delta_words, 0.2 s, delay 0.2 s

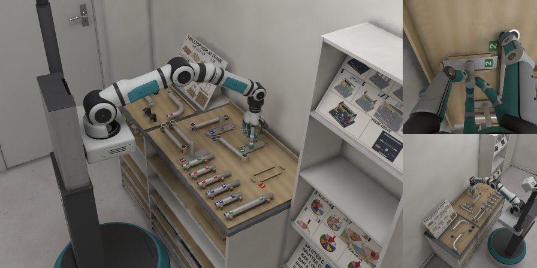R 261 1394 1830, 0 100 1, -89 0 46, 15, tips 0 -14 145, 89 -29 145, 10 13 146, -10 14 146, -100 -32 140. Base. Camera 1488, 0 60 80, 100 -1 0

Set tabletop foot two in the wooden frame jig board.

R up 3 tipaway 0 open 3t500498500i501500500m501502500r499502500l499500500
